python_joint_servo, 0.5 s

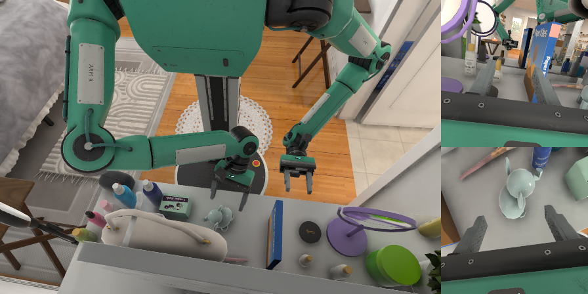R joints 69 -8 -118 101 -140 96 137, 402 109 94, 53 -15 -83, -27 -96 0, 86. L joints -36 43 -30 108 -118 -61 -39, 337 326 105, 98 0 20, 0 -100 0, 55. Torso joints 773. Camera 672 163 831, -53 -12 -84, -15 99 -5
right.servo_j([1.209, -0.134, -2.053, 1.764, -2.444, 1.672, 2.389])
right.gripper.move(0.086)
left.servo_j([-0.625, 0.755, -0.523, 1.878, -2.068, -1.072, -0.683])
left.gripper.move(0.055)
torso.move(0.773)

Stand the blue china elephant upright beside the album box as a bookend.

right.servo_j([1.204, -0.129, -2.061, 1.745, -2.453, 1.653, 2.381])
left.servo_j([-0.624, 0.754, -0.523, 1.878, -2.067, -1.071, -0.684])
